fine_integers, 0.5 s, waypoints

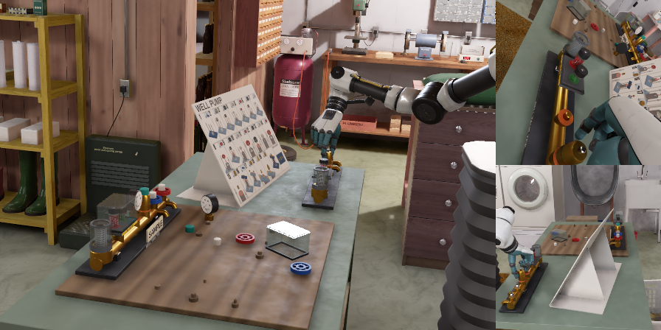R 486 -467 971, 0 0 -100, 36 93 0, 23, tips 14 21 124, 15 73 125, 7 44 74, -10 40 66, -21 39 59. Base. Camera 384 1463 1482, 17 -94 -28, -98 -19 4
48640,-46659,97127,5696,30856,21,2302,1443,2056,12397,1484,7320,12503,667,4396,7361,-971,4024,6605,-2146,3901,5928,0,0,0

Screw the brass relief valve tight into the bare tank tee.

48888,-46711,97102,5738,30862,-6,1623,1443,2456,12397,1489,6752,12507,665,4403,7378,-975,4039,6610,-2126,3899,5931,-6,9,0
